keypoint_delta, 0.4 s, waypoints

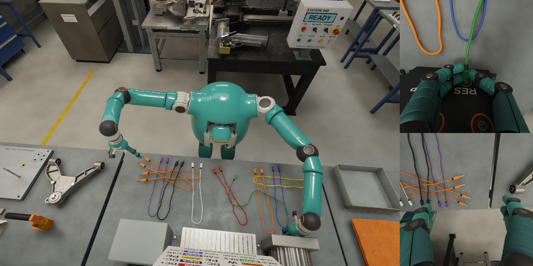R -396 889 515, 0 100 1, -100 0 8, 126, tips 0 -75 146, 12 74 147, -12 74 147. L 450 1090 162, -1 100 -9, 100 1 -9, 6, tips 0 11 144, 12 -12 146, -12 -12 146. Base. Camera 1972, 0 80 60, 100 0 0

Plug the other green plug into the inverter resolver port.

R500500497501499501501499501t500500500i500500500m500500500 L500496503507500497493500499t500504500i500496500m500496501 B500500500
